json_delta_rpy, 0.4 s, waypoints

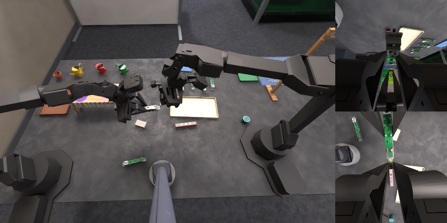R 214 -34 211, 0 25 -97, 100 0 0, 8. L 212 33 187, 4 -67 -74, 100 0 6, 15. Camera -93 -9 653, 51 -7 -86, -13 -99 0

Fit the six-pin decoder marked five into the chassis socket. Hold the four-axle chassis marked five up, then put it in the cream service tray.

{"right": {"position": {"x": -0.9, "y": 6.5, "z": -2.4}, "rotation": {"roll": 0.7, "pitch": 0.1, "yaw": -0.6}, "grip": 0.05}, "left": {"position": {"x": -0.1, "y": 0.2, "z": 0.0}, "rotation": {"roll": 0.1, "pitch": 0.0, "yaw": 0.0}, "grip": 0.16}}
